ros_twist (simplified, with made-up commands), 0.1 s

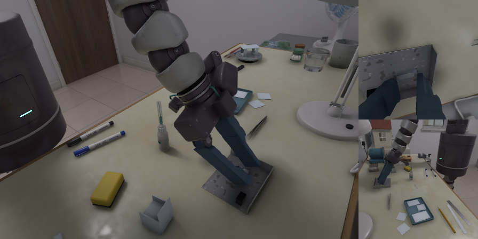R 639 249 779, 52 23 -82, -13 97 19, 31. Camera 743 -84 1127, -53 62 -58, 78 62 -5

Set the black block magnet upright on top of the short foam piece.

twist: {linear: {x: 0.000, y: 0.001, z: 0.000}, angular: {x: 0.00, y: 0.00, z: 0.00}}
gripper: {position: 0.031}
